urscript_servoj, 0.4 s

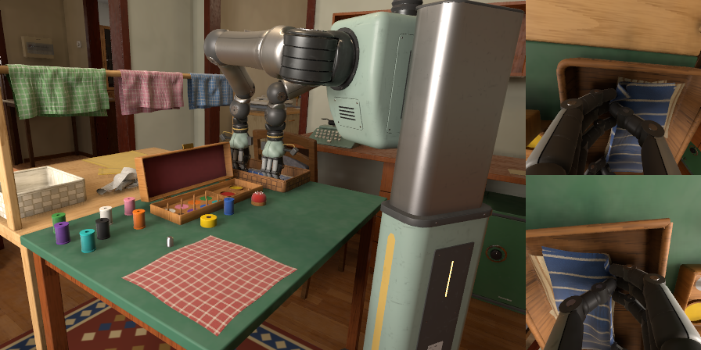R joints 98 -12 -120 74 -65 13 55, 512 85 30, 4 -6 -100, -53 84 -7, 0, tips 0 -5 142, 23 4 144, 0 12 147, -23 4 144. L joints 99 19 -126 70 -56 19 -93, 651 165 38, 4 -8 -100, 54 -84 9, 0, tips 0 3 144, 23 -5 145, 0 -12 148, -23 0 144. Torso joints 714. Base. Camera -609 633 389, 88 -39 -27, -40 -92 4
servoj([1.7026, -0.2044, -2.0940, 1.2976, -1.1318, 0.2242, 0.9567]) # right
rq_move(255) # right
set_thumb([0.000, -0.005, 0.142]) # right
set_index([0.023, 0.004, 0.144]) # right
set_middle([0.000, 0.012, 0.147]) # right
set_ring([-0.023, 0.004, 0.144]) # right
servoj([1.7226, 0.3333, -2.1987, 1.2207, -0.9688, 0.3309, -1.6160]) # left
rq_move(255) # left
set_thumb([0.000, 0.003, 0.144]) # left
set_index([0.023, -0.005, 0.145]) # left
set_middle([0.000, -0.012, 0.148]) # left
set_ring([-0.023, 0.000, 0.144]) # left
set_torso([0.714])
set_base([0.000, 0.000, 0.0000])

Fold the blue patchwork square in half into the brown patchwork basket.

servoj([1.6918, -0.1942, -2.0907, 1.2955, -1.1179, 0.2320, 0.9469]) # right
set_thumb([0.000, 0.001, 0.140]) # right
set_middle([0.000, 0.004, 0.144]) # right
servoj([1.6998, 0.3205, -2.1737, 1.1854, -1.0159, 0.3259, -1.6448]) # left
set_thumb([0.000, -0.004, 0.140]) # left
set_index([0.023, -0.006, 0.145]) # left
set_middle([0.000, -0.001, 0.144]) # left
set_torso([0.716])
set_base([0.000, 0.000, 0.0001])
